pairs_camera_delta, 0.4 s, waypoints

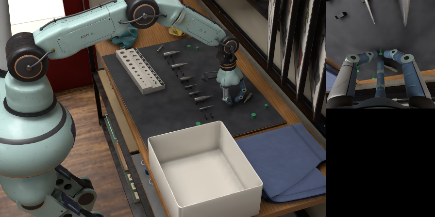R 259 -34 1822, 17 77 61, 48 -61 64, 19, tips 0 -18 146, 15 8 146, -15 8 147. Base. Camera 1151, -3 -78 -62

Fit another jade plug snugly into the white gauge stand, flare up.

position x=-1 y=+6 z=+5 rotation rx=+0.0 ry=+0.0 rz=-0.1 grip=+1 thumb thumb_x=+0 thumb_y=+0 thumb_z=+0 index index_x=+0 index_y=+0 index_z=+0 middle middle_x=+0 middle_y=+0 middle_z=+0 | base forward=-1 left=+0 turn_left=+0.0
